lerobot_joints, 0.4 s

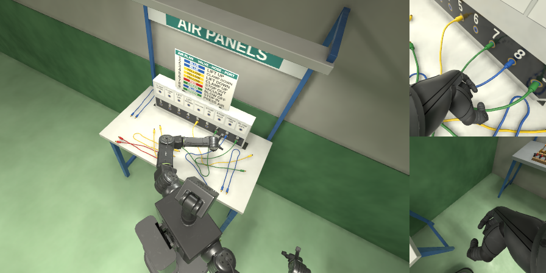R joints 75 106 -73 128 89 -61 86, 389 -374 1052, 10 61 -78, 64 -64 -42, 14, tips 14 21 90, 14 58 92, 5 37 62, -8 34 56, -18 33 50. L joints 50 60 -61 96 48 -71 150, 580 342 896, 56 -43 -71, 6 -83 55, 14, tips 14 -21 91, 14 -58 91, 5 -37 63, -8 -33 55, -17 -33 50. Torso joints 743. Base. Camera -122 -183 2212, 41 41 -81, 80 -60 10
{"right_j1.pos": 74.5, "right_j2.pos": 105.6, "right_j3.pos": -72.6, "right_j4.pos": 128.2, "right_j5.pos": 88.9, "right_j6.pos": -61.3, "right_j7.pos": 85.7, "right_grip.pos": 17, "right_thumb_x.pos": 14.2, "right_thumb_y.pos": 20.7, "right_thumb_z.pos": 90.3, "right_index_x.pos": 14.1, "right_index_y.pos": 58.0, "right_index_z.pos": 91.6, "right_middle_x.pos": 5.0, "right_middle_y.pos": 36.6, "right_middle_z.pos": 62.5, "right_ring_x.pos": -8.0, "right_ring_y.pos": 34.0, "right_ring_z.pos": 55.9, "right_little_x.pos": -18.1, "right_little_y.pos": 32.7, "right_little_z.pos": 50.1, "left_j1.pos": 50.0, "left_j2.pos": 59.7, "left_j3.pos": -60.7, "left_j4.pos": 96.1, "left_j5.pos": 48.3, "left_j6.pos": -70.6, "left_j7.pos": 149.9, "left_grip.pos": 17, "left_thumb_x.pos": 13.8, "left_thumb_y.pos": -20.8, "left_thumb_z.pos": 90.8, "left_index_x.pos": 14.1, "left_index_y.pos": -58.0, "left_index_z.pos": 91.5, "left_middle_x.pos": 5.0, "left_middle_y.pos": -36.6, "left_middle_z.pos": 62.6, "left_ring_x.pos": -8.0, "left_ring_y.pos": -33.4, "left_ring_z.pos": 55.3, "left_little_x.pos": -17.4, "left_little_y.pos": -33.3, "left_little_z.pos": 49.8, "t1.pos": 743.4, "forward.pos": 0.0, "left.pos": 0.0, "turn_left.pos": 0.0}

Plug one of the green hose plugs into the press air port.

{"right_j1.pos": 74.5, "right_j2.pos": 105.6, "right_j3.pos": -72.6, "right_j4.pos": 128.2, "right_j5.pos": 88.9, "right_j6.pos": -61.3, "right_j7.pos": 85.6, "right_grip.pos": 17, "right_thumb_x.pos": 14.3, "right_thumb_y.pos": 20.8, "right_thumb_z.pos": 90.3, "right_index_x.pos": 14.0, "right_index_y.pos": 58.2, "right_index_z.pos": 91.4, "right_middle_x.pos": 5.0, "right_middle_y.pos": 36.7, "right_middle_z.pos": 62.6, "right_ring_x.pos": -8.0, "right_ring_y.pos": 34.0, "right_ring_z.pos": 55.9, "right_little_x.pos": -18.0, "right_little_y.pos": 32.9, "right_little_z.pos": 49.6, "left_j1.pos": 53.0, "left_j2.pos": 50.8, "left_j3.pos": -70.5, "left_j4.pos": 100.0, "left_j5.pos": 30.4, "left_j6.pos": -72.3, "left_j7.pos": 138.9, "left_grip.pos": 17, "left_thumb_x.pos": 13.8, "left_thumb_y.pos": -20.9, "left_thumb_z.pos": 90.8, "left_index_x.pos": 14.3, "left_index_y.pos": -58.5, "left_index_z.pos": 91.4, "left_middle_x.pos": 4.7, "left_middle_y.pos": -36.9, "left_middle_z.pos": 62.4, "left_ring_x.pos": -8.0, "left_ring_y.pos": -33.3, "left_ring_z.pos": 55.3, "left_little_x.pos": -17.2, "left_little_y.pos": -33.3, "left_little_z.pos": 49.9, "t1.pos": 743.6, "forward.pos": 0.1, "left.pos": 0.1, "turn_left.pos": 0.0}
